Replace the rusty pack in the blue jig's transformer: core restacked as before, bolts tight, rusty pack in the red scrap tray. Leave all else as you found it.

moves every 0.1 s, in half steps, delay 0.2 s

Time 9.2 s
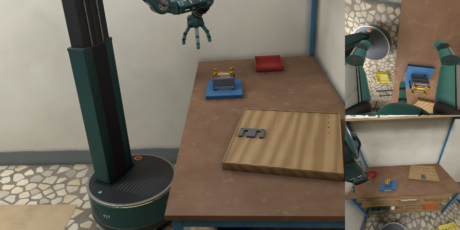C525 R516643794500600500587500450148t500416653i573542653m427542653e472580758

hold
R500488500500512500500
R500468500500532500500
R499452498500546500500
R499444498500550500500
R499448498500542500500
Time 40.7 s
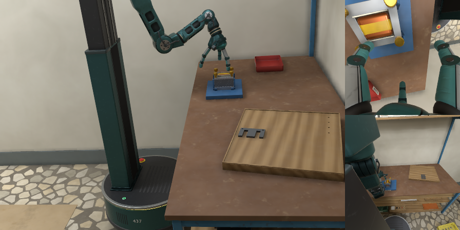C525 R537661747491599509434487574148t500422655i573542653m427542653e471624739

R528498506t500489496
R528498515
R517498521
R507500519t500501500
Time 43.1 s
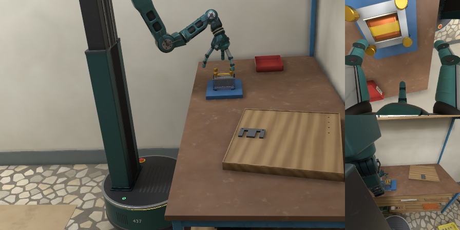C525 R541661746491599509434487574148t500410650i573542653m427542653e474624739

Rt500503501
Rt500504502
R504500503t500505502
R509500509t500506502
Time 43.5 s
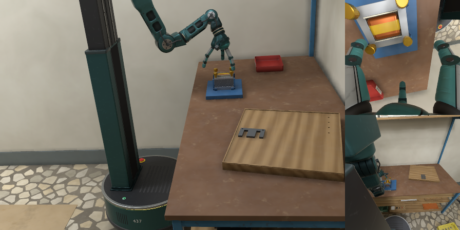C525 R541661746492599509434488574148t500410650i573542653m427542653e474624739

R512500514t500506502
R509500518t500506503
R504498521t500507503
R496500522t500509504
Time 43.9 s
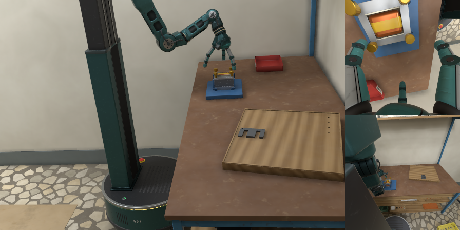C525 R543661748492599509434488574148t500411650i573542653m427542653e476623740

R488500521t500510504
R482500518t500512504
R476500510t500512504
R474502502t500509503
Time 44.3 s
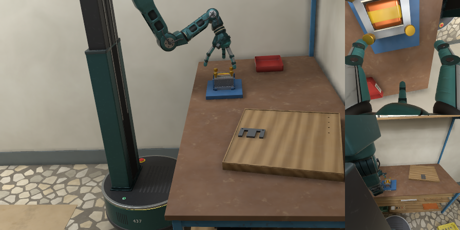C525 R543660753492599509433488573148t500414652i573542653m427542653e475623741

R477500494
R484500490t500496499
R489502487t500494498
R495500485t500494498
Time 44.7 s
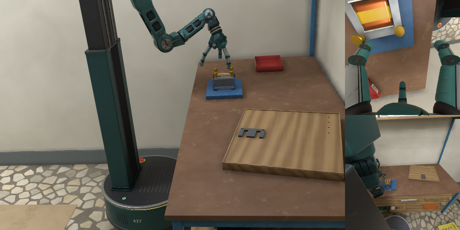C525 R538660752492599509433488573147t500422655i573542653m427542653e472624740

R498500483
R504500480t500495498
R510500479t500493498
R516500483t500491497
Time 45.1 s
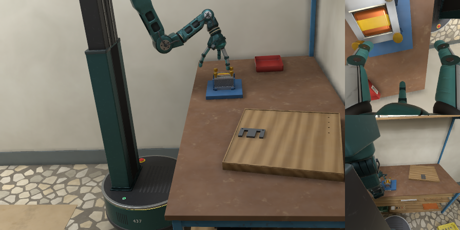C525 R537660749491599509433487573148t500421654i573542653m427542653e471625739

R521500489
R527498495t500491496
R527498504t500491496
R524498512
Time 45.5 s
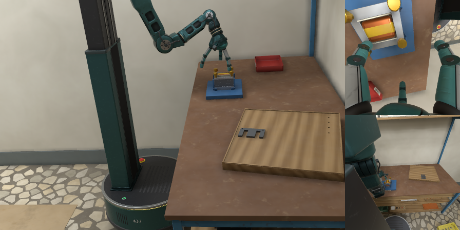C525 R539661746491599509435487575148t500416653i573542653m427542653e473624739

R515500517
R509498518t500502501
R500498518t500503502
R495500516t500505502
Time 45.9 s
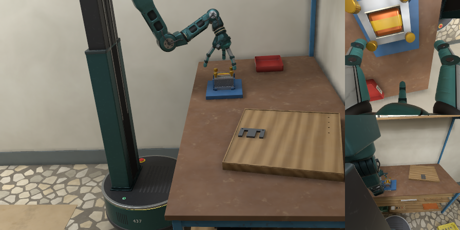C525 R543660749492599509434488574148t500409649i573542653m427542653e476623740

R490502516t500507503
R485502514t500509504
R478500509t500511504
R472500503t500512505
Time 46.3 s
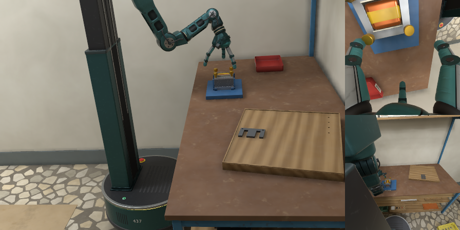C525 R543660752492599509433488573148t500408649i573542653m427542653e475623741

R470502495t500512504
R475502486t500508503
R481502480t500503501
R495500480t500496499
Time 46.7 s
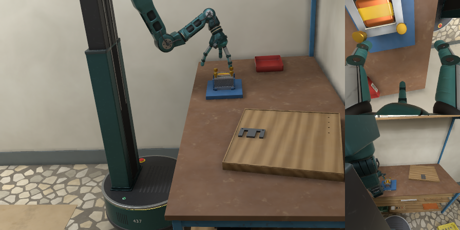C525 R538660752492599509433488573148t500421654i573542653m427542653e472624740

R501500484
R505500484t500494498
R510500484
R517500485t500491497
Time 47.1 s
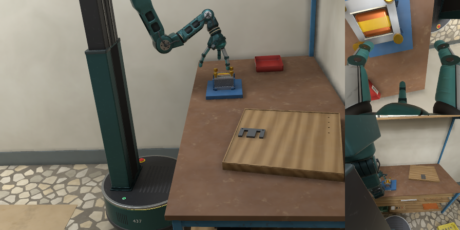C525 R537660749491599509433487574147t500422655i573542653m427542653e471625739

R523498488t500490496
R527498495t500489496
R527498504t500490496
R525498514t500493497
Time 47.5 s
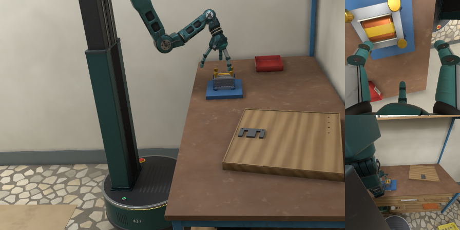C525 R539660746491599509435487575148t500416653i573542653m427542653e473624739

R515500517t500498499
R507500519t500501500
R500498518t500503501
R493498517t500506502
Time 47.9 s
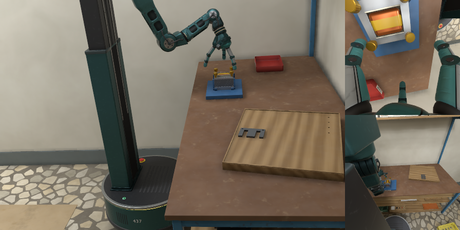C525 R543660749492599509434488574148t500408649i573542653m427542653e476623740

R488500515t500507503
R482500513t500510504
R478500509t500512505
R472500503t500514506
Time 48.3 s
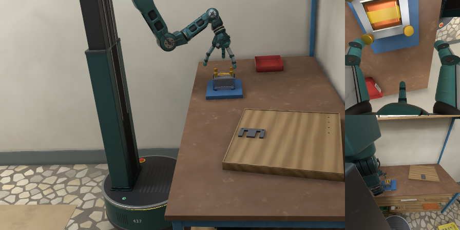C525 R542660752492599509433488573148t500407648i573542653m427542653e475623741

R472500494t500513505
R474502484t500508503
R484500481t500501501
R495500482t500495499
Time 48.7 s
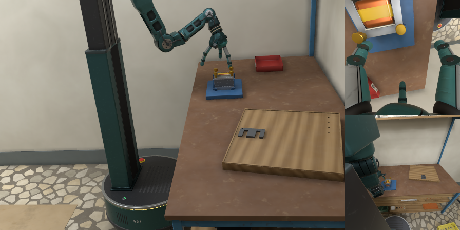C525 R537660752492599509433488573148t500421654i573542653m427542653e472624740

R501500484t500494498
R505500484
R512500483t500493497
R517500485t500492497
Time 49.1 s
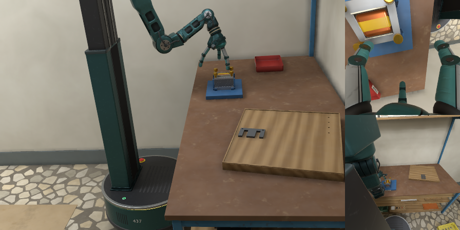C525 R537660749491599509433487574147t500422655i573542653m427542653e471625739

R522498491t500490496
R526498498
R523498506t500496498
R515500512t500499500
